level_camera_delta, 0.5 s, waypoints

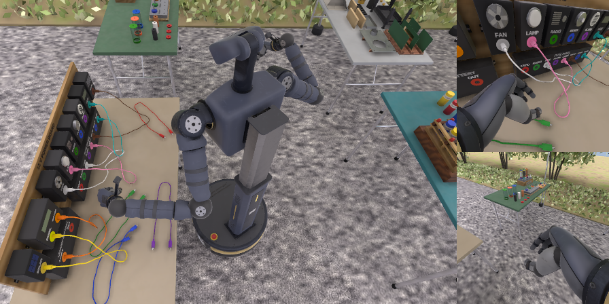R 199 940 1292, -51 85 -15, -28 0 96, 13, tips 15 27 124, 16 67 126, 6 43 74, -10 40 66, -22 39 60. L -447 1137 554, 9 76 65, 100 -5 -8, 13, tips 15 -27 125, 15 -67 126, 7 -43 74, -10 -40 66, -21 -39 59. Base. Camera 2057, 5 82 56, 100 -6 0

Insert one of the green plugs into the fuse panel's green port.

R500500500500500500499t500500500i500500499m500500500r500500500l500500500 L512597513510562502500t500500499i500500500m500500500r500500500l500500500 B500500500
